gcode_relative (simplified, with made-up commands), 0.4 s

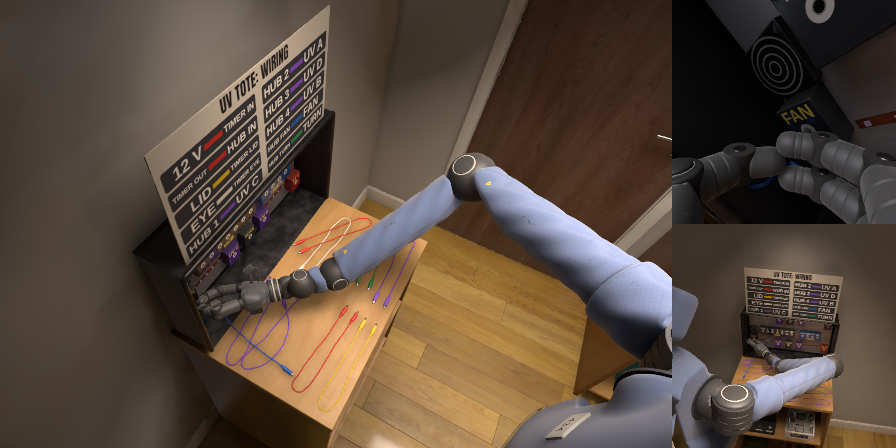R 863 207 112, 46 89 -7, 65 -38 -66, 0, tips 0 -10 159, 15 3 159, -15 7 160. Base. Camera 311 341 1132, 41 -45 -79, -68 -73 7

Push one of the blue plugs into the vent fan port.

G91 G1 X2.6 Y-7.4 Z2.2 A3.5 B5.9 C-7.6 S0.0
M100 (thumb) 0.0 1.9 -0.7
M100 (index) 0.0 -1.0 -1.0
M100 (middle) 0.0 -1.5 -1.0
